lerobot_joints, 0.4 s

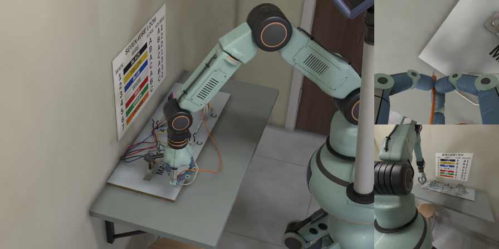R joints -29 37 99 -7 38 117, 434 256 61, 0 -1 -100, 14 -99 0, 3, tips 0 -12 133, 6 3 130, -7 6 132. Torso joints 274. Base. Camera -15 1445 1254, 26 -75 -61, -94 -35 2
{"j1.pos": -29.4, "j2.pos": 37.0, "j3.pos": 98.6, "j4.pos": -6.6, "j5.pos": 38.0, "j6.pos": 116.5, "grip.pos": 2, "thumb_x.pos": 0.0, "thumb_y.pos": -12.2, "thumb_z.pos": 132.5, "index_x.pos": 6.1, "index_y.pos": 3.0, "index_z.pos": 130.2, "middle_x.pos": -6.7, "middle_y.pos": 6.3, "middle_z.pos": 132.4, "t1.pos": 274.2, "forward.pos": 0.0, "left.pos": 0.0, "turn_left.pos": 0.0}

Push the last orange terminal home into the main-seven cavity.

{"j1.pos": -29.8, "j2.pos": 33.6, "j3.pos": 98.2, "j4.pos": -6.2, "j5.pos": 41.8, "j6.pos": 114.6, "grip.pos": 0, "thumb_x.pos": 0.0, "thumb_y.pos": -8.5, "thumb_z.pos": 130.4, "index_x.pos": 3.5, "index_y.pos": 2.1, "index_z.pos": 128.4, "middle_x.pos": -2.7, "middle_y.pos": 1.3, "middle_z.pos": 128.9, "t1.pos": 274.3, "forward.pos": 0.0, "left.pos": 0.0, "turn_left.pos": 0.0}
